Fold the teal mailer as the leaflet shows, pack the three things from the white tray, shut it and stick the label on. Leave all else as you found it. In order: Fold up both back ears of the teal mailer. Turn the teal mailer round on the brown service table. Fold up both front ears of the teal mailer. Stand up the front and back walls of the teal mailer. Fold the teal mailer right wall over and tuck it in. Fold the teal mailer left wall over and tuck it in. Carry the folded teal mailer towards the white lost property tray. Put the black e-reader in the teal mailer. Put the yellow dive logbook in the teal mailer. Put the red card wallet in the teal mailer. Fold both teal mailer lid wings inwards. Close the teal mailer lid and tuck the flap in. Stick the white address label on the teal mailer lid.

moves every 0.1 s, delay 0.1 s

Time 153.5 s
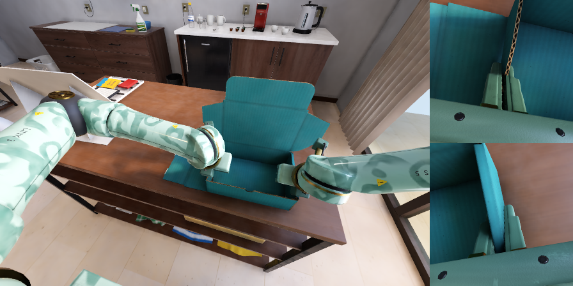C546 R559608317513585551597500475009e610524268 L500610330510590541597500475003e424549319 E516546

hold
R500498501501501502507
hold
R500500500
R500503500
R500505500
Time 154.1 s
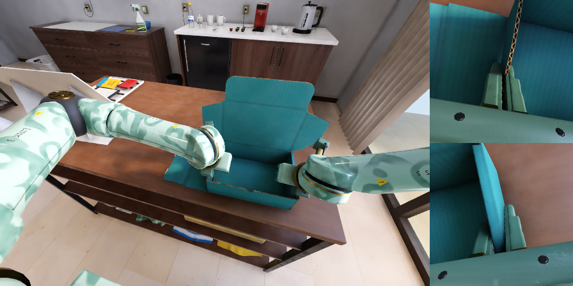C546 R559609317513585551597501474010e610525268 L500610330510590541597501475003e424549319 E516546

R500505500
R500508500500500501500
R500510500
R500511500500500501507
R500512500
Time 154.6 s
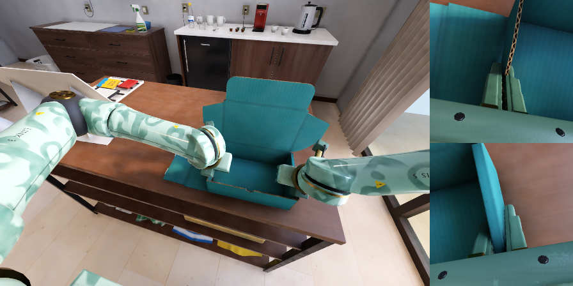C546 R559610318513585552597501474010e610526269 L500610330510590541597501475003e425550319 E516546

R500513500
R500500501500500500500 L500500501500500500500
hold
hold
R500500500502500500500
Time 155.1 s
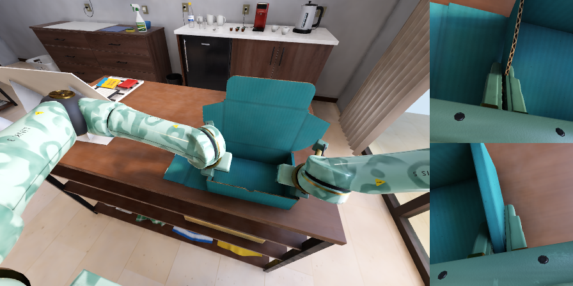C546 R559610317512586550596501474010e610526268 L500610330510591541597501475003e424549319 E516546

hold
hold
R500500499502500500490 L500501499500501500528
hold
hold
hold
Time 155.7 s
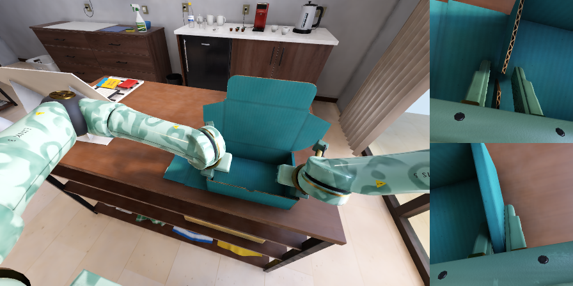C546 R559610317512585551597502474009e610526268 L500610330510590542597501475031e424549319 E516546

L500498499
L498483494
L495464489499499500495
L487456490497499498500
L480459495494500496492
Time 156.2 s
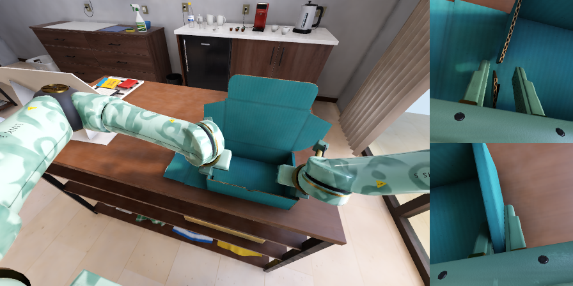C546 R559610317512585551597502474009e610526268 L499600327511591541597500475026e421541319 E516546

L473472503490500493500
L468484511487500491492
L466491515485500490500
L466492516485499489497
L468495514485498489500
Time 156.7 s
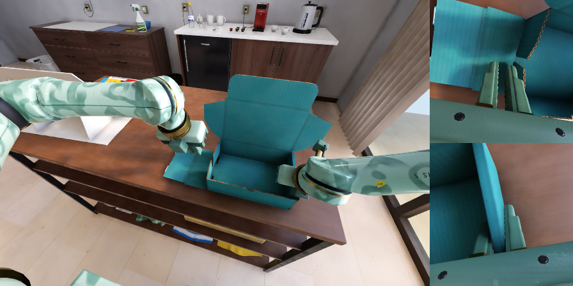C546 R559610317512585551597502474009e610526268 L483589331525594521595479477004e396541306 E516546

L469498513486498490495
L471502512486497490500
L474506510486495490500
L477510508486493491500
R500501500501500501500 L479513507486492491500
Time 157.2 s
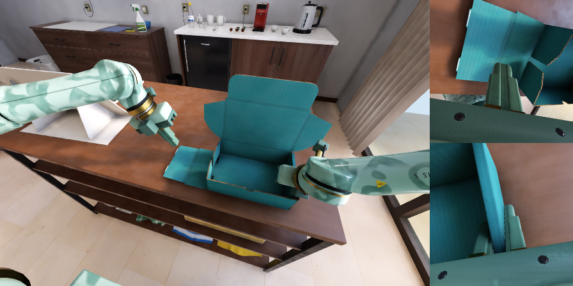C546 R559610317512585551597502474009e610526268 L467590337543590499590457492000e384544296 E516546

R500501500502500503500 L480516506487492491500
R501500500503500505500 L481517505487492492500
R501500500503500507500 L482518505487492492500
R501500500503500507500 L484519505487491492500
R501500500503500507500 L493525502488491492500
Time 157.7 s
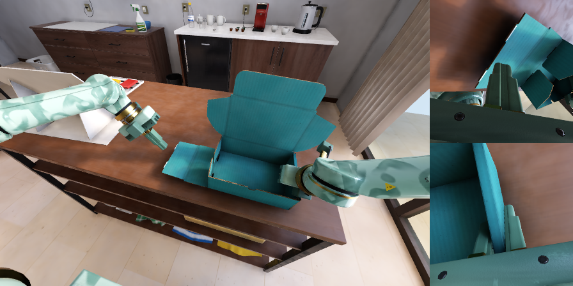C546 R559610317505585553596510474009e615528264 L456599341559580486581444518000e381548291 E516546

R501500500503500507500 L505532498489492492500
R501500500502500505500 L518525493493495495500
L528509490
R500500500501500499500 L534500488
R500500500500500497500 L535498488500500500510
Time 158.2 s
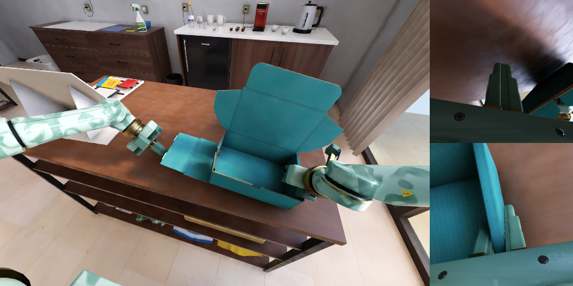C546 R559610317499584555595518474009e618530261 L464609338567572482573440533000e384553294 E516546

R499500500499500494500 L529496490500500500509
R499500500499500492500 L520493492500500500525e505496506
R498500500499500492500 L514491492
R498500500499500492500 L511490492500500500522
R499500500499500494500 L511491491
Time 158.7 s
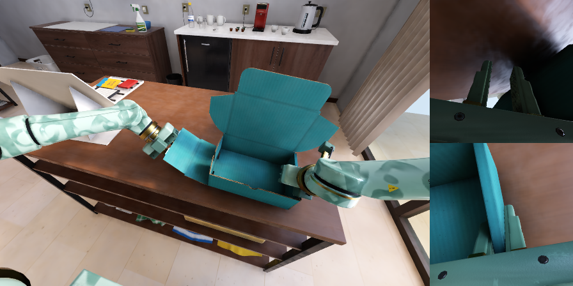C546 R559610317508585552596507474009e612527267 L476607334567571481573440533039e387552297 E516546

R499500500 L512491491501500500518
L517489489
L522486488500500500500
L524485489
L524485491500500500496
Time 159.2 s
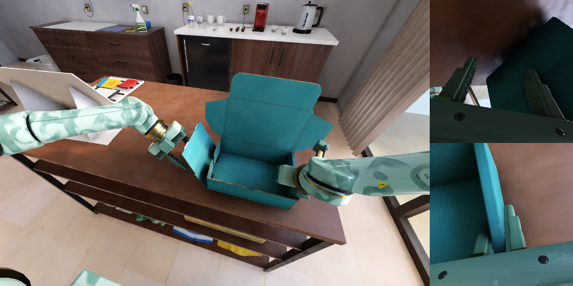C546 R559610317511585552597503475009e611526267 L485601329567572482573440533062e389551300 E516546

L525486494504502500500
L524488498509503501495
L522490502513504501500
L522494502515505502497
L521498502516506503500
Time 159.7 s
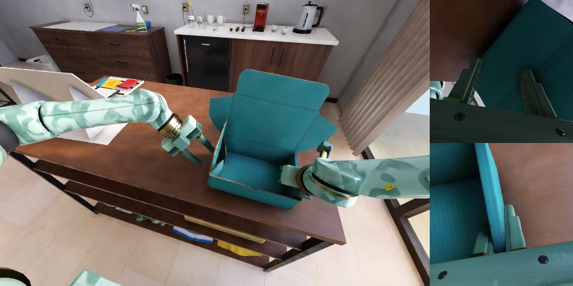C546 R560610317508585552596506474009e614527265 L496595329565576491575438522044e395549306 E516546

L521500502517507504503
L521503501516507505500
L520506500515507505500
L519509499515507506500
R500500500500500500500 L500500500499500500500
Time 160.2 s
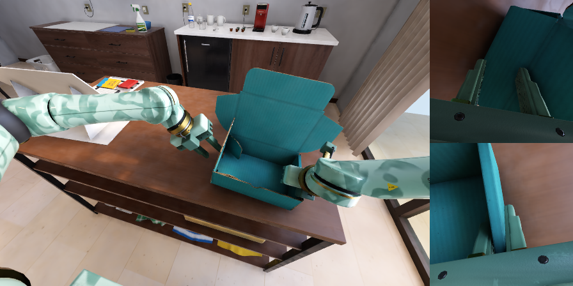C546 R562610317512585551596504471010e613527266 L500595334555583510583445497039e401546310 E516546

hold
L502500499497499498494
hold
hold
R498500500500499498500 L498498500499500499486
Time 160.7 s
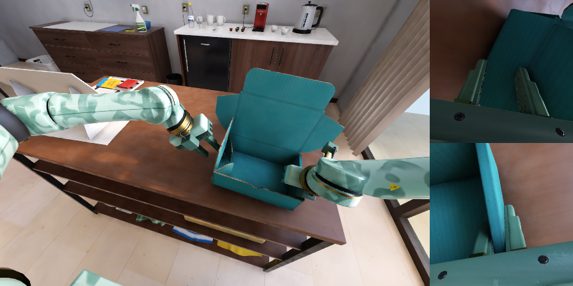C546 R562610316511586551595505471009e614527264 L499594333556583508583444499038e399546308 E516546

R497500500500499496500 L493497501499500499509
R498500500500499496500 L488496503
R500501499499499495500 L490494502
R501501499499500493500 L494495502
R500501500500500494500
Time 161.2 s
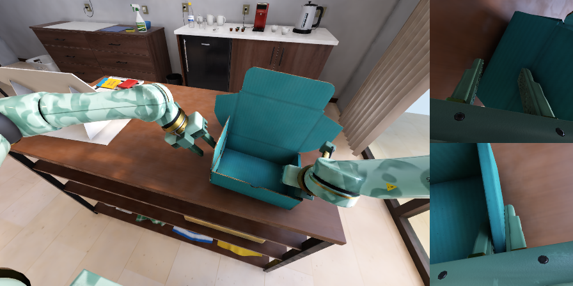C546 R562610317514585550596501471009e611525267 L495592334556582507582443500046e396546306 E516546

R500501500500500497500
hold
R500501500501500499500
hold
hold
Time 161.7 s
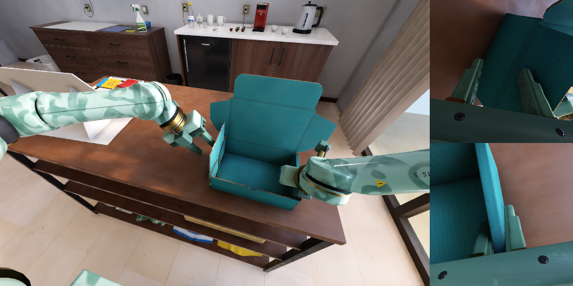C546 R562610317517585549596498472009e610525268 L495592334557582507582443500046e396546306 E516546

hold
L500499498
hold
hold
L500499499
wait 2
L510500498496503497500
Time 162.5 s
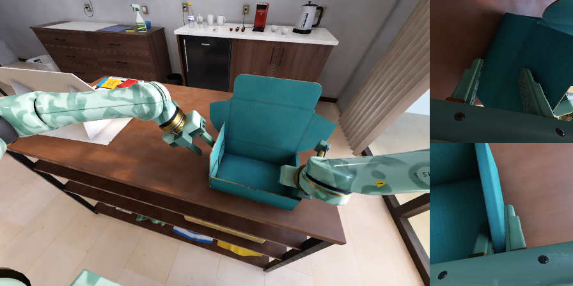C546 R561610317517585550596498472009e610525268 L494592334557582507582443500046e396545306 E516546

L521501497493505495500
L525504496496504496500
R500500500 L524505495502502499503
L519507498508503503500
L514509502513504505500
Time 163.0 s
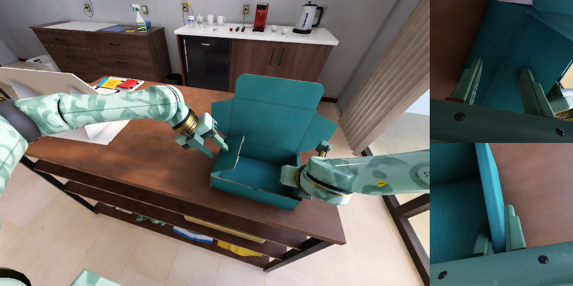C546 R562610316517585549596498471009e610525268 L505595333559581502581441495048e404548311 E516546

L509509504516504506500
L506508505516505507500
L504507506516505508500
L503507507516504508500
L502507507516503508500
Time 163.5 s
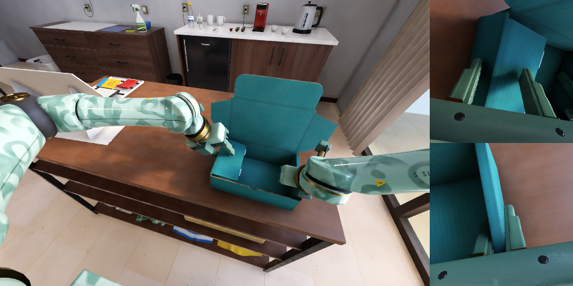C546 R562610317517585549596498471009e610525268 L508599335549585522586458472049e410548315 E516546

L502508506515503509496
L501507506515501510500
L500508505514499511492
L499509504512497513500
L498512503510495514491
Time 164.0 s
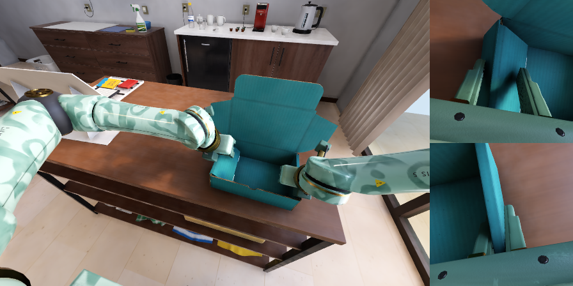C546 R562610317517585549596498471009e610525268 L509603338532585543592484464041e420547318 E516546

L493515503508494515500
L490518502505494514500
L492512502503496510500
hold
L497503501500499502467
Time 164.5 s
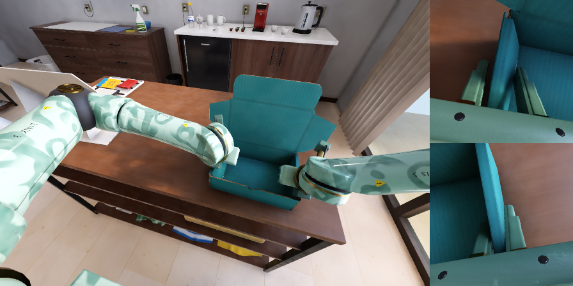C546 R561610317517585550596498471009e610525268 L506608339513584552595504470033e430546321 E516546

hold
hold
hold
hold
hold
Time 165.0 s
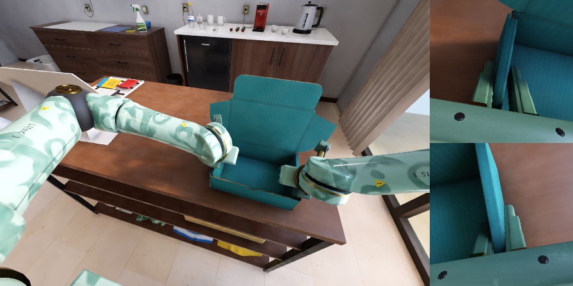C546 R562610317517585549596498471009e610525268 L506608339515584552595502470016e428547320 E516546

L499504500500499503500
L499503500500499502500
L499503500499500500500
L499502500499500499500
L499502500498500499500
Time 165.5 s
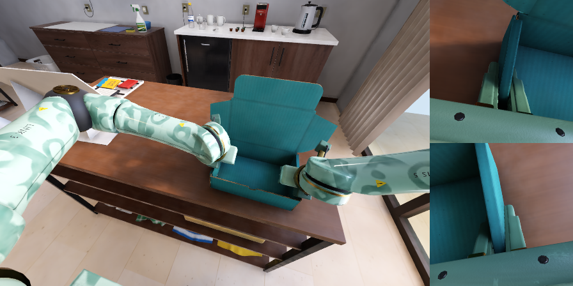C546 R562610317517585549596498471009e610525268 L505608339515584552595501470009e427547320 E516546

hold
L499502500499500499500
hold
hold
L499502500499500499507
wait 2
L499504500
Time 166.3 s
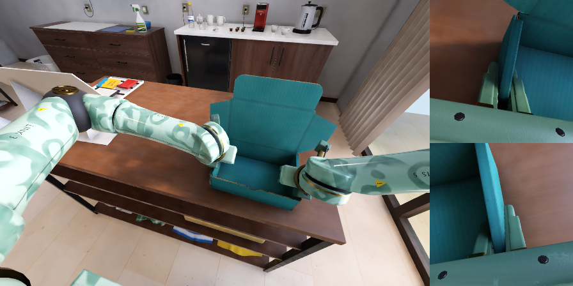C546 R562610317517585549596498471009e610525268 L505608339516584551596500471009e427547320 E516546

L499506500
L499509500e499502500
L499510500
L499510500
L499511500
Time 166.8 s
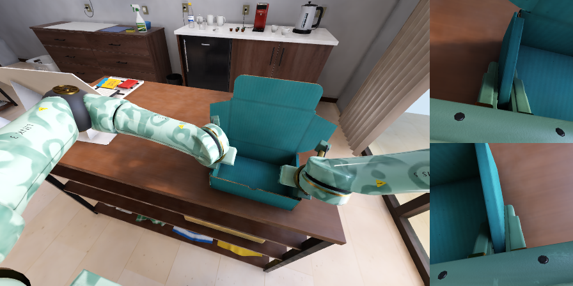C546 R562610317517585549596498471009e610525268 L505609339516584552596500471010e427547320 E516546

L499512500
L499513500
L499514500
R500500501500500500500 L500500501500500500500
hold
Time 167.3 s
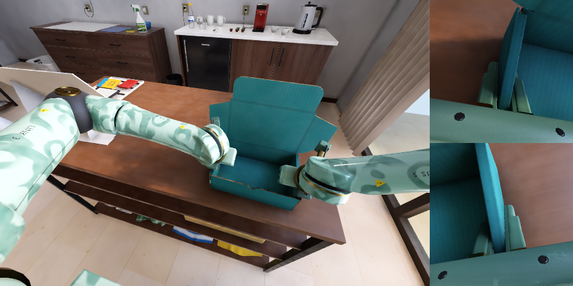C546 R562610317517585549596498471009e610525268 L505610339515586549596500471010e427547320 E516546

hold
hold
L499501500501500499500
hold
L499501499501500499490
hold
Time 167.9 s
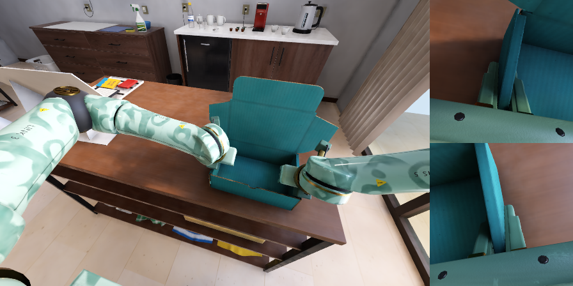C546 R561610317517585549596498471009e610525268 L505610339515585550596500471010e427547320 E516546

R500499499 L500499500
R500487499 L500487500
R500472500 L499472500
R500464499 L499464499
R500463499 L499463499
